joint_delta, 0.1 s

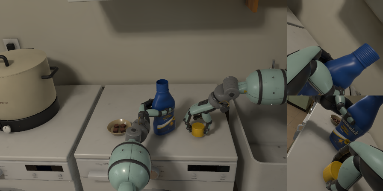R joints 70 64 -77 104 -111 51 -161, 575 -289 31, -1 0 -100, 90 43 -1, 41, tips 16 18 124, 24 73 125, 7 75 125, -10 43 56. L joints 60 -3 -59 47 126 -20 7, 686 -216 124, -14 -99 -7, -99 14 0, 49, tips 15 -14 124, 21 -77 125, 4 -78 125, -13 -77 122. Torso joints 372. Camera 37 367 687, 69 -52 -51, -63 -77 -7

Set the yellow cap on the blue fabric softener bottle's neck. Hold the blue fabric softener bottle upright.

R533507517517524543502485t503534490i498484496m499482494r500500500 L519576407621519573579485t503464491i499520496m500511498r500505499
